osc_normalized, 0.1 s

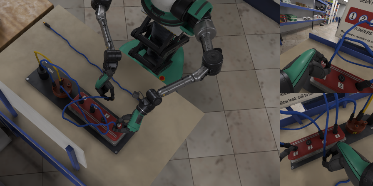R 683 129 85, 9 65 -75, 71 -58 -41, 3, tips 15 35 125, 15 60 127, 7 45 62, -10 44 55, -22 42 50. L 782 249 109, 46 -61 -65, -79 -61 1, 4, tips 15 -34 125, 18 -61 126, 6 -45 63, -10 -44 55, -22 -42 51. Base. Camera 1178 515 1559, -38 -18 -91, -61 78 10

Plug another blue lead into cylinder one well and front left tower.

[0.000, 0.000, 0.000, 0.000, 0.000, 0.000, 1.00, 0.000, 0.000, 0.000, 0.000, 0.000, 0.000, 0.000, 0.000, 0.000, 0.000, 0.000, 0.000, 0.000, 0.000, 0.000, 0.000, 0.000, 0.000, 0.000, 0.000, 0.000, 0.88, -0.002, 0.006, -0.001, -0.006, -0.011, 0.000, 0.000, 0.000, 0.000, 0.000, 0.000, 0.000, 0.000, 0.000, 0.000, 0.000, 0.000, 0.000]
